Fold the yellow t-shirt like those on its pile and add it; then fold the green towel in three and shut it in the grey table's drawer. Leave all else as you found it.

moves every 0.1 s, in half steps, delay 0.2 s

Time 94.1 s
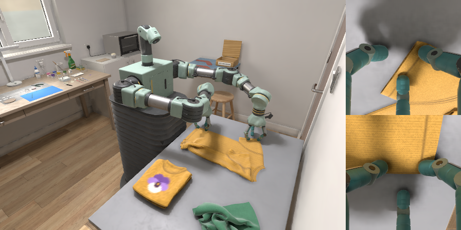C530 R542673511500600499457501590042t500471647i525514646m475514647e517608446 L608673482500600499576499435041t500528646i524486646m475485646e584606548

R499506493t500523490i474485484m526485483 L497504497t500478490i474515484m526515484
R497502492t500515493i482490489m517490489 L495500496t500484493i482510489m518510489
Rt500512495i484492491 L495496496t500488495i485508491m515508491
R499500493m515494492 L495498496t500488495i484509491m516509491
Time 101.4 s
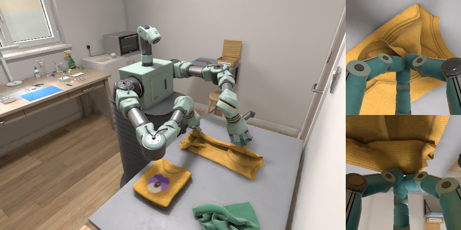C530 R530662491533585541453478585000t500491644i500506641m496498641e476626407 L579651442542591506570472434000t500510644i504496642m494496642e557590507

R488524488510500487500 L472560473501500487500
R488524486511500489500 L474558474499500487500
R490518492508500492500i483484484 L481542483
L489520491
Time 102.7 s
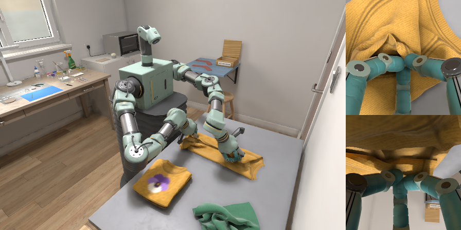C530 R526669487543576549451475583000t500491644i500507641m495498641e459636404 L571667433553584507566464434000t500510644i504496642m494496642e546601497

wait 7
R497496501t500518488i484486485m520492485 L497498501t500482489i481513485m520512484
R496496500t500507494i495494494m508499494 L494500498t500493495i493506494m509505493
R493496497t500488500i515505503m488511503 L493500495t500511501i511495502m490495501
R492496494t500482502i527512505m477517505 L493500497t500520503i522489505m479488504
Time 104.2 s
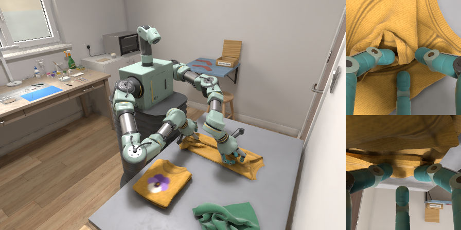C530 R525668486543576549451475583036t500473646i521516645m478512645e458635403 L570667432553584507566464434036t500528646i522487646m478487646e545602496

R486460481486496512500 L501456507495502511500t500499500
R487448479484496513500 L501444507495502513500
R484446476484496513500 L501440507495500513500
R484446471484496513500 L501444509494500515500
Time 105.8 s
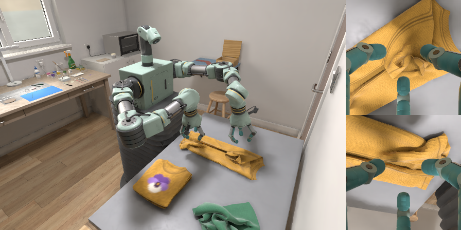C530 R522649456515596524434492575050t500467646i528517646m471517646e461600397 L578647446524597502577482439047t500532646i528484647m472484646e567588518

R543484388478480510500 L565488603498496521500
R545486382478480510500 L567488608499496519500
R549488378479480509500 L571490615499496519500
R548490379479480509500 L568492611497496516500
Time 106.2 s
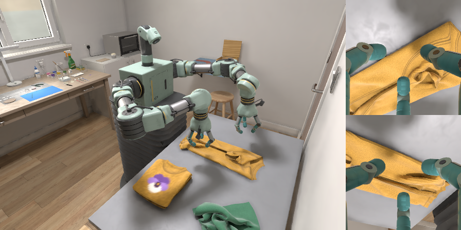C530 R529646438508599514426496567050t500467646i528517646m471517646e462592398 L588645461513599501580491441047t500532646i528484647m472484646e577588534

R534492414 L550496582499496513500
R516496457490492502500 L524498545500498506500
hold
hold
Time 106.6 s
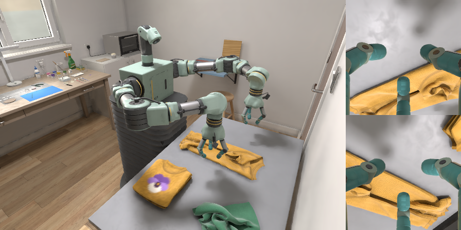C530 R538644415500600502418499557050t500467646i528517646m471517646e468586401 L600644482501600499582499443047t500532646i528484647m472484646e584588551

hold
hold
hold
L499498502
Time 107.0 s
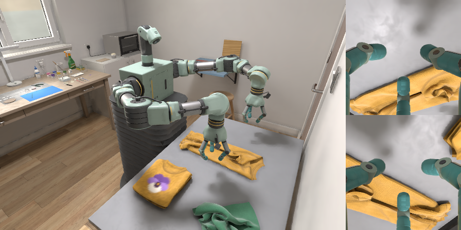C530 R538644413500600500417500556050t500467646i528517646m471517646e468585401 L601644483500600500582500443047t500532646i528484647m472484646e584588552

hold
L498498499
hold
hold
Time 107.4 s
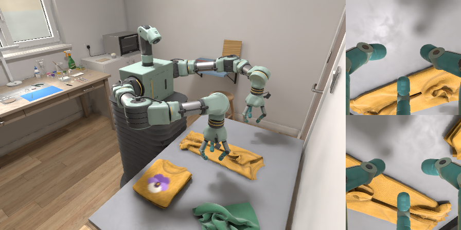C530 R538644414500600500417500556050t500467646i528517646m471517646e468585401 L601644483500600500582500443047t500532646i528484647m472484646e584588552

hold
L482508471496500498500i499500500
L466520436491500496500t500496499i494503498m505503499
L453528411487500495500t500497500i497502500m503501500
L453530406487500495500t500496499i494503498m506503498
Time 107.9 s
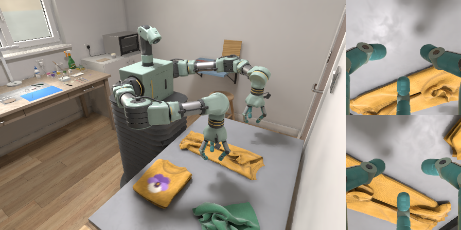C530 R538644414500600500417500556050t500467646i528517646m471517646e468585401 L601644482500600500583500444047t500532646i528484647m472484646e584589551

L454530413487500495500t500489497i487508495m513508495
R499496502 L458530419487500495500t500500501i499500500m500501500
L461530427485500494500t500496499i495503499m505503499
L464530435485500494500t500501502i504498503m497498503
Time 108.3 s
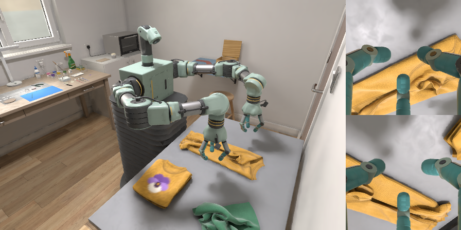C530 R538644413500600500417500556050t500467646i528517646m471517646e468585401 L593650466503600493582493444032t500525645i520489644m480488644e581594540

L470530446485500494500t500499500i500500501m501500501
L473530456487500495500t500494498i493504497m507504497
L481530468487500495500t500499500i500500501m500500501
L483530478487500495500t500495499i494503498m506503498
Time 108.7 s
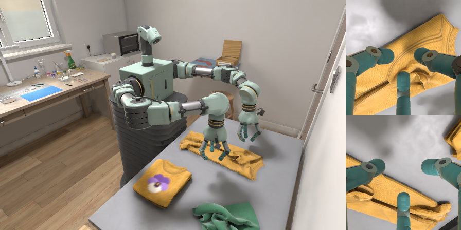C530 R538644413500600500417500556050t500467646i528517646m471517646e468585401 L588655454507599485582486444029t500524646i519489645m481489646e578599533

L490530487t500502502i504498503m496498503
L493530495t500498499i497502499m503502499
L496530498t500502501i504498502m496498502
L496530498498500499500t500502501i503498501
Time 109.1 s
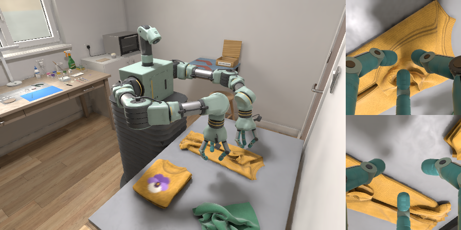C530 R538644413500600500417500556050t500467646i528517646m471517646e468585401 L585661448510597478581480446020t500519645i515491645m485491645e577604532

L496530498e494532493
L496530500
L497528501
L499528502
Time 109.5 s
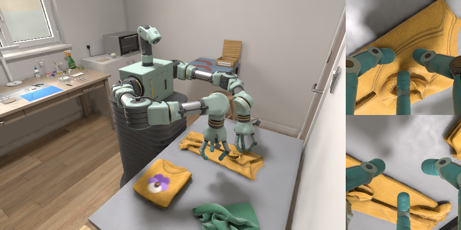C530 R538644413500600500417500556050t500467646i528517646m471517646e468585401 L584667448510597478581479446026t500522646i518490646m482490646e577608532

L499520502
hold
hold
Li502499502
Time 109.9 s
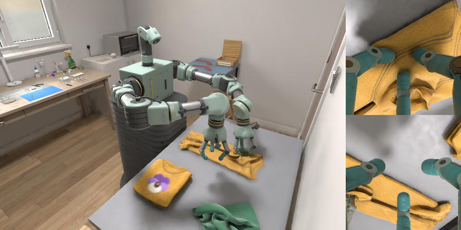C530 R538644413500600500417500556050t500467646i528517646m471517646e468585401 L584671447510597477581479446027t500522647i518490646m481489647e576612531

Li502498502
L498502499t500504500i507495502m496497500
L498502490503500497500t500513500i517490502m487492500
L496502479509500495500t500520500i527484501m477486499
L495500472509498493500t500525500i536478499m469482498
